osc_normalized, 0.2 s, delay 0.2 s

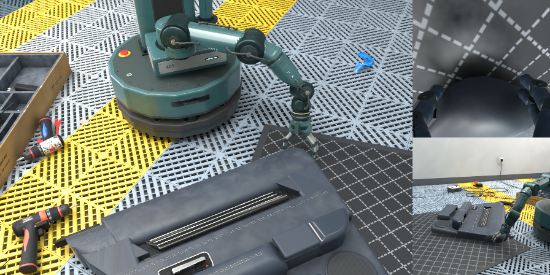R 478 331 46, 37 -10 -92, 66 72 19, 90, tips 0 -53 122, 10 51 123, -10 51 123. Camera 1349 -188 1049, -72 15 -68, 26 96 -6

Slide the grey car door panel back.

[0.000, 0.000, 0.000, 0.000, 0.000, 0.000, -0.70, 0.000, 0.000, 0.000, 0.000, 0.000, 0.000, 0.000, 0.000, 0.000]
